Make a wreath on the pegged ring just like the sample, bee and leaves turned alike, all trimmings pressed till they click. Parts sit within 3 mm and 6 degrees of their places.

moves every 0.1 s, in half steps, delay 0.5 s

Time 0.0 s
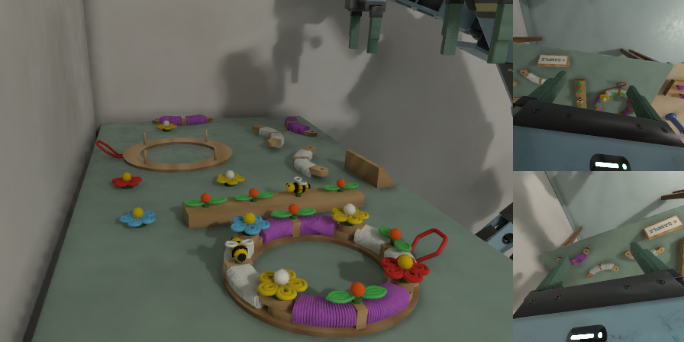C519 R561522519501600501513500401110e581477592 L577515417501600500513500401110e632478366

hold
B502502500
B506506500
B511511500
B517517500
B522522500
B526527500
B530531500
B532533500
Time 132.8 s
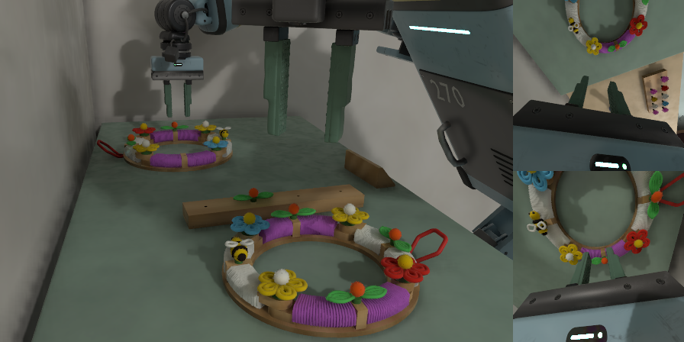C519 R458559504500600499404500472029e522491546 L510524339500600500593500463037e565489288

R555500384e462488437
R555502387e463486429
R555500387500498500500
R555500387
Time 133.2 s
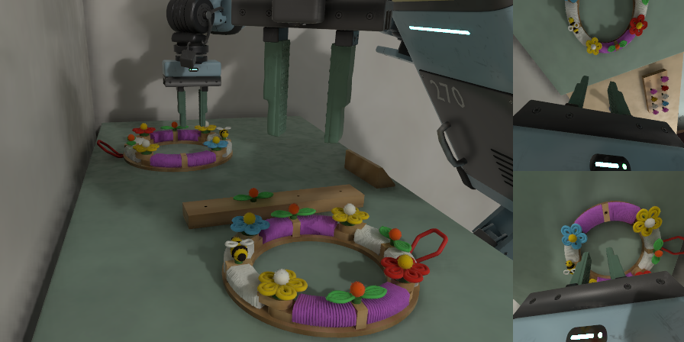C519 R470559479500600499404500471029e517489540 L510524339500600500593500463037e565489288

R555500384498498499500
R554500389
R551500396500498500500e481492401
R547500406e488494409
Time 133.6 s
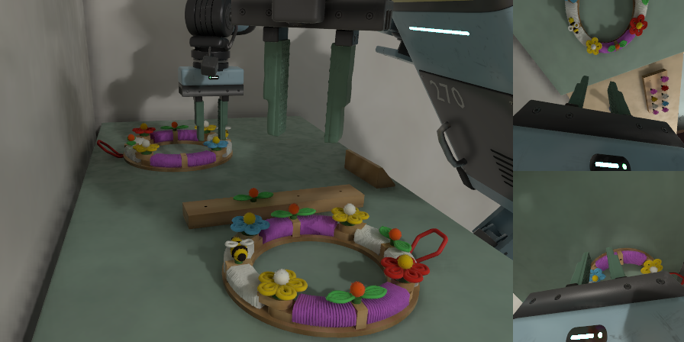C519 R481559455500600500404500470029e509485527 L510524339500600500593500463037e565489288

R537500422e494496430
R528500442
R516504469
R507510488
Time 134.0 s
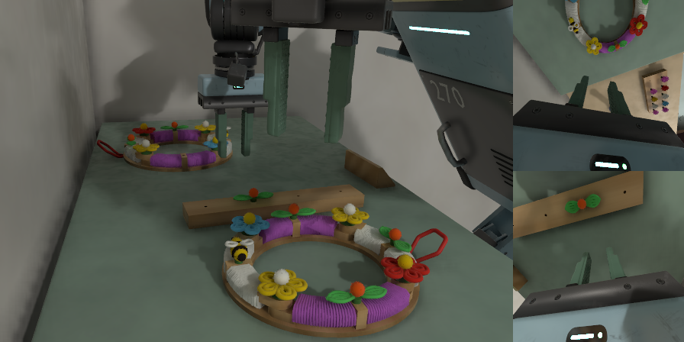C519 R493559430500600500405500469029e502485507 L510524339500600500593500463037e565489288

hold
R497504500
hold
hold
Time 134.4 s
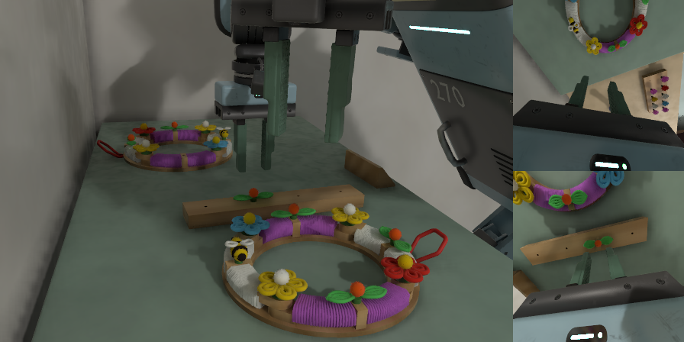C519 R500559415500600500405500469029e500483490 L510524339500600500593500463037e565489288

hold
R499518502500498500500
R496536502500498497500
R497540500
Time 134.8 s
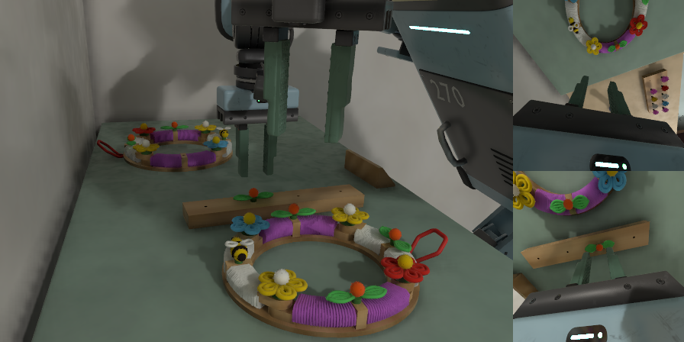C519 R501560414500600500405500469029e500484488 L510524339500600500593500463037e565489288

R498532499
R500520500
R500508500
R500502500
R500502500500500500471
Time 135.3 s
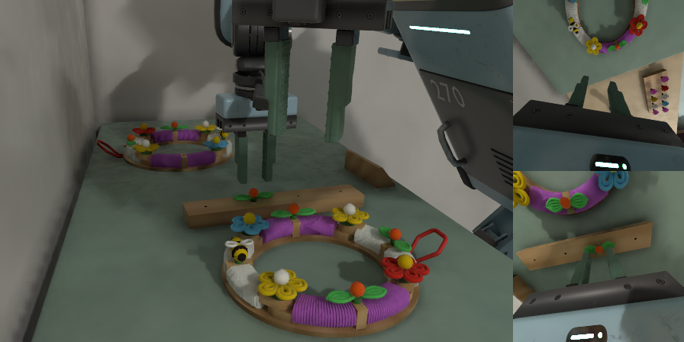C519 R500564414501600500405501468029e499487488 L510524339500600500593500463037e565489288

hold
hold
hold
hold
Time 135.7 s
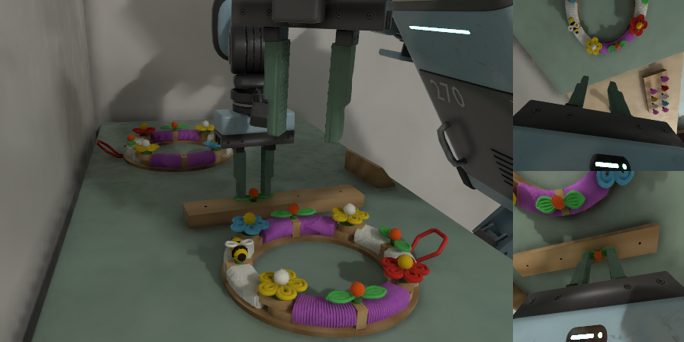C519 R500569414501600500405501468029e499490487 L510524339500600500593500463037e565489288

R500500500
hold
hold
R500478500
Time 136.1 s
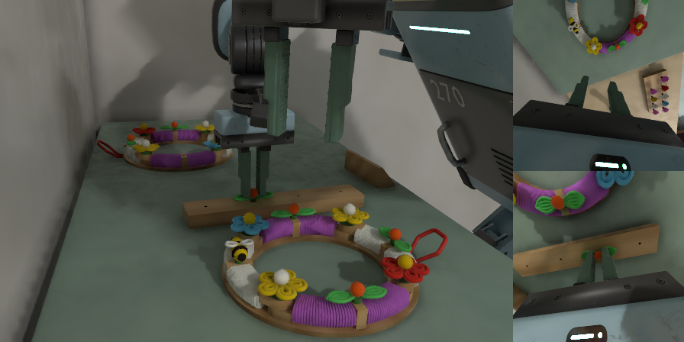C519 R500569414501600500405501468013e499490487 L510524339500600500593500463037e565489288

R497456503
R486438520
R474436541500502500500e510458547
R453454568
R437476591500504500500
R432492602
R431498604502504501500
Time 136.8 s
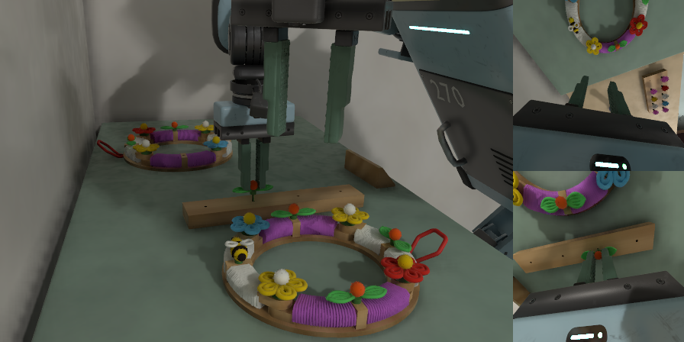C519 R500564414501600500405501468013e499488488 L510524339500600500593500463037e565489288

R431502601502504501500
R431502601e523506569
R436504595500504500500
R442506585
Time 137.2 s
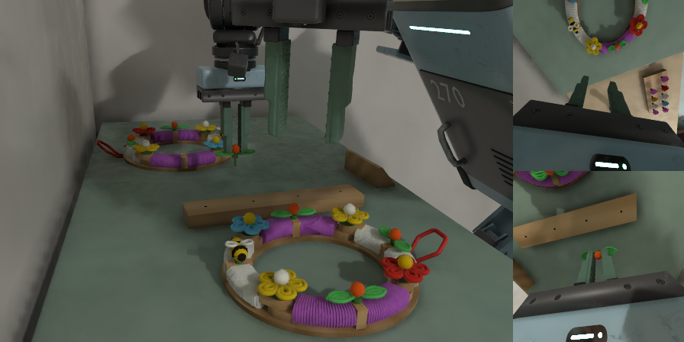C519 R490554428501600500405501469013e501482503 L510524339500600500593500463037e565489288

R456518565
R471524544502502501500
R485524521
R494516508
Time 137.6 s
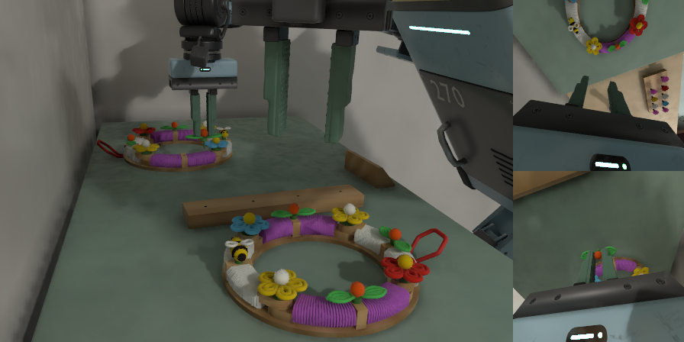C519 R476554450501600500404501472013e506485520 L510524339500600500593500463037e565489288

R500508500
R500504500
hold
R500502500
